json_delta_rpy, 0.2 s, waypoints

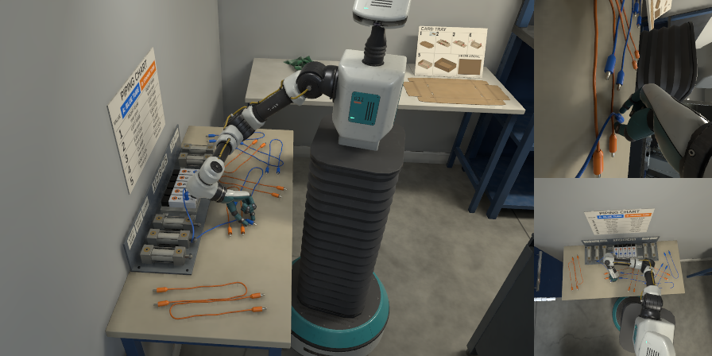R 300 -316 873, 27 60 -75, -91 41 0, 10, tips 15 29 124, 15 65 126, 6 43 74, -10 40 66, -21 39 60. Base. Camera 1273 35 1864, -76 -22 -61, -30 95 2

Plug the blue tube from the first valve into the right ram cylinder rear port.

{"arm": {"position": {"x": 0.4, "y": 0.2, "z": -1.6}, "rotation": {"roll": -0.4, "pitch": 0.2, "yaw": -0.2}, "grip": 0.03, "thumb": {"thumb_x": 0.0, "thumb_y": 4.0, "thumb_z": 0.0}, "index": {"index_x": 1.0, "index_y": -7.0, "index_z": 0.0}, "middle": {"middle_x": -0.1, "middle_y": 0.0, "middle_z": 0.1}, "ring": {"ring_x": 0.6, "ring_y": -0.5, "ring_z": -0.4}, "little": {"little_x": 0.2, "little_y": 0.0, "little_z": 0.0}}, "base": {"forward": 0.1, "left": 0.2, "turn_left": 0.1}}
